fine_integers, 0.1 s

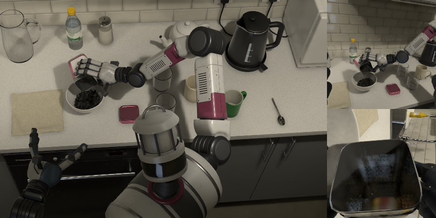R 669 -264 138, 86 37 -36, 26 28 92, 68, tips 0 -47 145, 23 39 147, 0 39 147, -23 39 147. L 403 92 385, 43 -90 -7, -90 -44 2, 126, tips 0 76 145, 23 -74 147, 0 -74 147, -23 -74 147. Camera -253 515 1695, 32 -46 -83, -77 -63 5
66858,-26444,13817,10279,18717,11636,6810,0,-4665,14474,2303,3914,14681,0,3915,14681,-2303,3912,14684,40301,9183,38470,16018,-9776,14706,12610,0,7575,14485,2303,-7410,14652,0,-7410,14652,-2303,-7410,14652

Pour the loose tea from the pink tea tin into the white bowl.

67336,-27539,13774,12202,18634,12239,5312,0,-2553,14214,2303,2792,14561,0,2797,14561,-2303,2746,14558,40298,9191,38474,16020,-9776,14709,12610,0,7575,14485,2303,-7410,14652,0,-7410,14652,-2303,-7410,14652
